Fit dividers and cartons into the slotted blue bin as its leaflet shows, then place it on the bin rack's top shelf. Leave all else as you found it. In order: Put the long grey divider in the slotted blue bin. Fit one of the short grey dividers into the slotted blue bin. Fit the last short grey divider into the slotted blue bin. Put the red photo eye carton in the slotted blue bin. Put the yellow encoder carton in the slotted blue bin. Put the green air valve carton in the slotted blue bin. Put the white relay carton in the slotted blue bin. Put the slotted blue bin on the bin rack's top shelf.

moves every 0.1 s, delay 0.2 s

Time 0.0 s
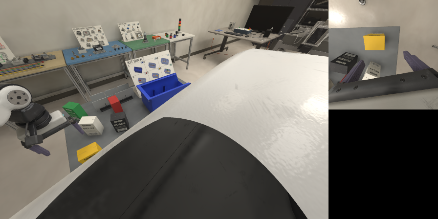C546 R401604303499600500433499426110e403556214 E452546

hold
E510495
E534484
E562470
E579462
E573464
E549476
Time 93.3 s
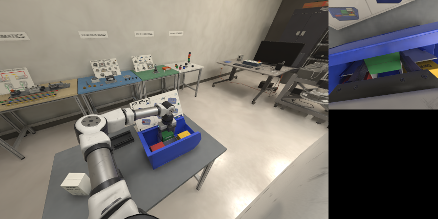C536 R503649376499600501589500546086e437572317 E472536

R500484500
R500470500
R500456501
R493450496
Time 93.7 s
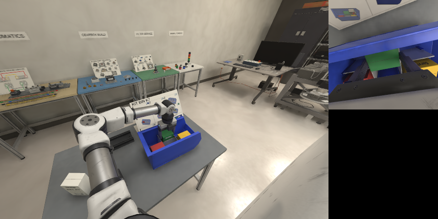C536 R503645376499600501589500546086e437571317 E472536

R483452490500502500500
R469466481499504500514e475486474
R458483475499506500500
R451497470499506500500
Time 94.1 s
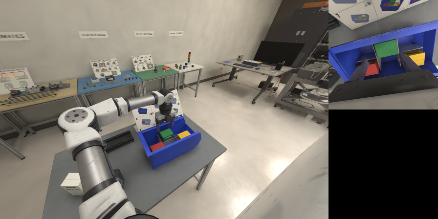C536 R498626373499600502590500544086e435562312 E472536

R449502469500506500500
R449502469500507500500
R449503469500507500500
R450503469499507500500
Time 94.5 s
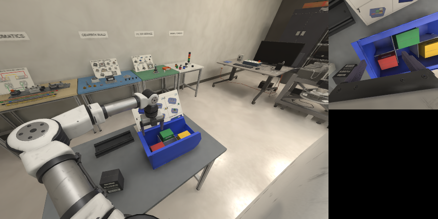C536 R479624361499600501593500537100e421560297 E472536

R450503469499506500500
R450503469499506500500
R449504468499506500500
R449505469500507500500e485511448
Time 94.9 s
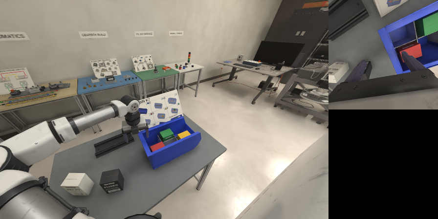C536 R459625349499600501596500528100e409561277 E472536

R449506469500507500500
R449507469500506500500
R450508469499506500500
R450508469499506500500
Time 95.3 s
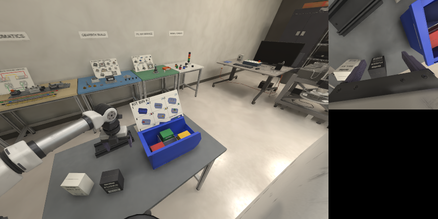C536 R438628336500600501598500518100e403565256 E472536

R450508469500507501500
R449508469500507501500
R449508469500506500500
R451508470499506500500
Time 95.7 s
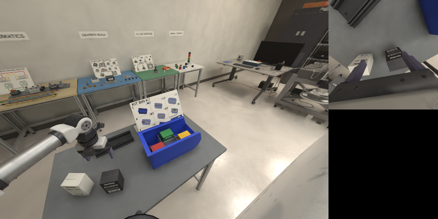C536 R418631323500600501600500509100e402568237 E472536

R454507471499506500500
R461506476500505501500
R472504483500503501500
R484503490500502500500
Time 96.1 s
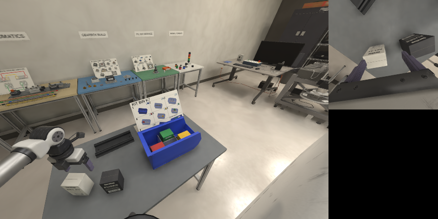C536 R399634311501600500600499500100e404571223 E472536

R493501496
hold
hold
hold
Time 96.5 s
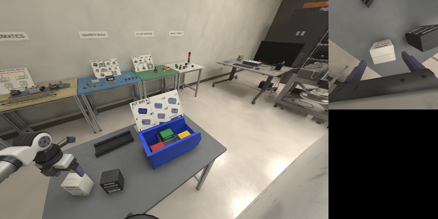C536 R393635308501600500600499498100e405573219 E472536

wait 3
R500509497
R499519494e500513495
R499527493
R499528495500499500500
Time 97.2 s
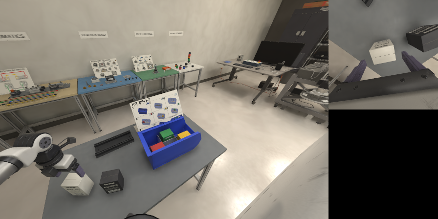C536 R393637307500600500600500498100e404573219 E472536

R500525498
R500519499
R500511500
hold
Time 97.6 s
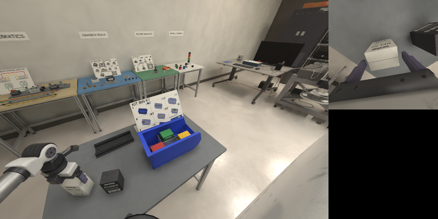C536 R392647306501600500600499499100e404579217 E472536

hold
R500500500500500500476
hold
hold
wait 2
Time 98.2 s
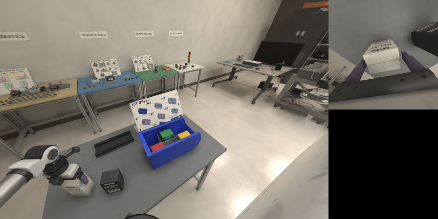C536 R392649305500600500600500499100e404581217 E472536

hold
R500498500
R500490500
R501479500
R502465501
